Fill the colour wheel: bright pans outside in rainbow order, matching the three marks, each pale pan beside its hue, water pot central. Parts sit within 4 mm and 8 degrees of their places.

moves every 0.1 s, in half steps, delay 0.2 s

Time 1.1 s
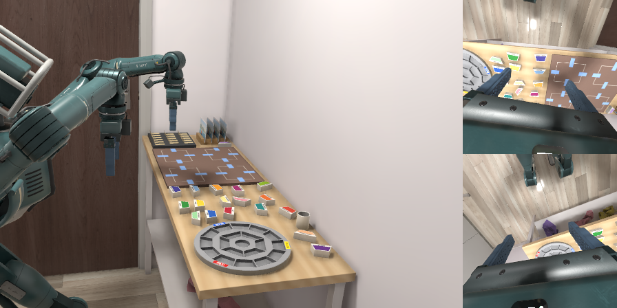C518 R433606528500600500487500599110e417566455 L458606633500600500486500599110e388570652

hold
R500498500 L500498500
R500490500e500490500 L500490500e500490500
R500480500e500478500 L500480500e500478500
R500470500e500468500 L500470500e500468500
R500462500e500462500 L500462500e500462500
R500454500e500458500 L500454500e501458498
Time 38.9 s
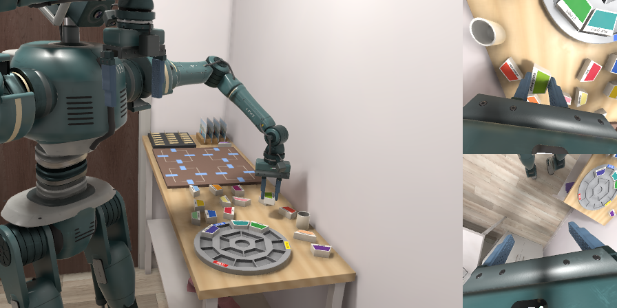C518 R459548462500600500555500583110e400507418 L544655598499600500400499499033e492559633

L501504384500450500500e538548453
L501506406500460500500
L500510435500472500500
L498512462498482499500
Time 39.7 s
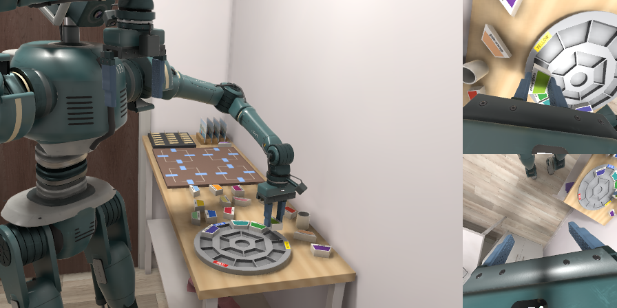C518 R459548462500600500555500583110e400507418 L544658561500600499415500447033e504576618

hold
hold
hold
L500506500
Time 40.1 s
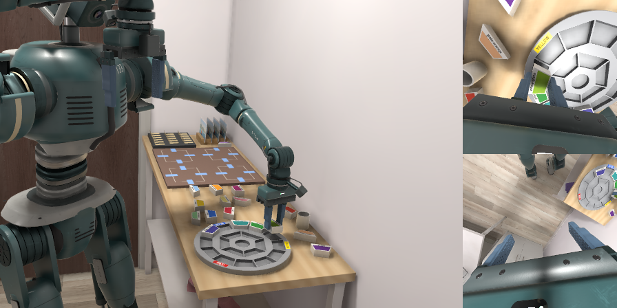C518 R459548462500600500555500583110e400507418 L544659560500600500415500447033e504577618

L500514500
L500522500
L500524500
L500522500
L500518500500498500500
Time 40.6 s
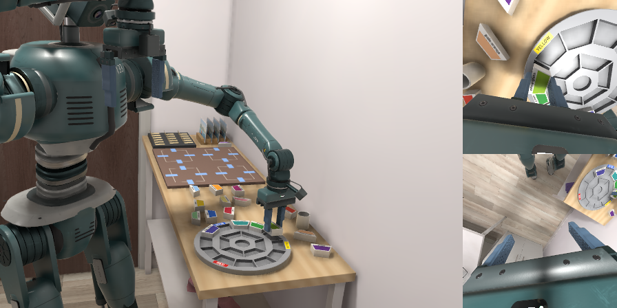C518 R459548462500600500555500583110e400507418 L544662561500600500415500447033e504578617

L500514500
L500510500
hold
hold
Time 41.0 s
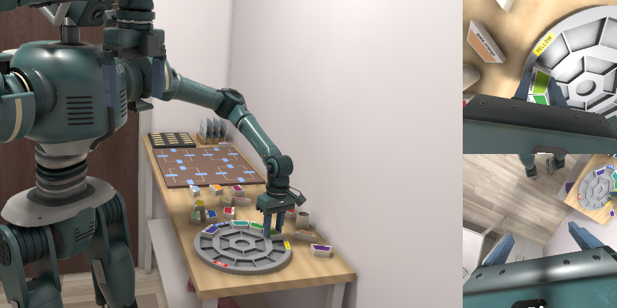C518 R459548462500600500555500583110e400507418 L544666560500600500416500446033e504580616

L500502500500500500510
L500502500500500500509
L500500500
hold
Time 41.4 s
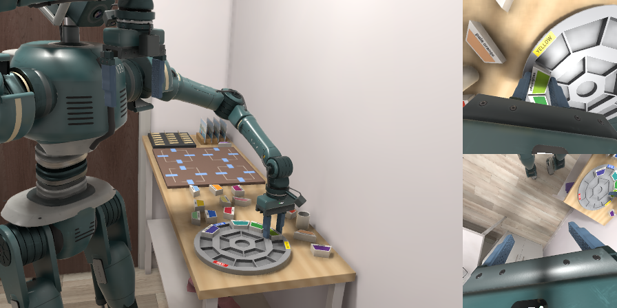C518 R459548462500600500555500583110e400507418 L544667561500600500416500446041e504581616

L500498500
L500492500
L500484500
L500476500
L501470503500500500540
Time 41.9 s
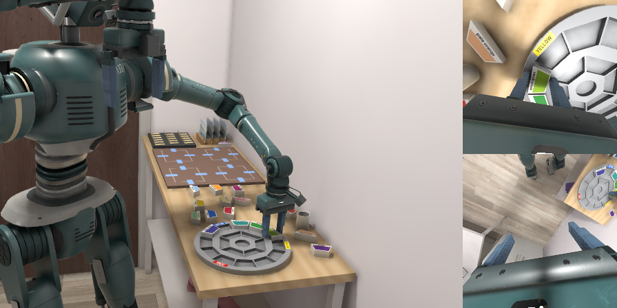C518 R459548462500600500555500583110e400507418 L544666560500600500416500446042e504580616

L504464510500500500540
L506464522500500500540
L513476544498498499500
L520490562496496499500
